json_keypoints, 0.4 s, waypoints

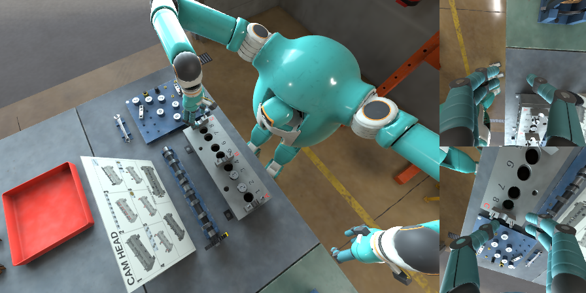R 367 -209 209, 0 0 -100, 97 26 0, 43, tips 0 -31 145, 12 29 146, -12 30 147. L 380 384 211, 0 1 -100, 97 -26 -1, 46, tips 0 33 146, 12 -31 147, -12 -31 147. Base. Camera 597 123 822, -29 -29 -91, -68 73 -1
{"right": {"points": [367.3, -209.0, 329.5, 336.1, -216.9, 209.6, 397.3, -200.3, 209.4], "thumb": [0.0, -31.0, 145.3], "index": [11.5, 29.4, 146.2], "middle": [-11.5, 29.6, 146.8]}, "left": {"points": [380.9, 383.1, 331.3, 412.3, 375.4, 211.1, 348.4, 392.4, 211.5], "thumb": [0.0, 32.7, 145.8], "index": [11.5, -30.5, 146.7], "middle": [-11.5, -30.5, 146.7]}, "base": [0.0, 0.0, 0.000]}

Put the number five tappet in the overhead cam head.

{"right": {"points": [337.0, -362.9, 277.7, 310.0, -380.7, 157.9, 361.4, -343.9, 157.5], "thumb": [0.0, -30.6, 145.3], "index": [11.5, 29.5, 146.1], "middle": [-11.5, 29.7, 146.7]}, "left": {"points": [380.6, 382.7, 331.5, 412.1, 375.1, 211.3, 348.1, 392.2, 211.7], "thumb": [0.0, 32.7, 145.9], "index": [11.5, -30.9, 146.8], "middle": [-11.5, -30.9, 146.8]}}
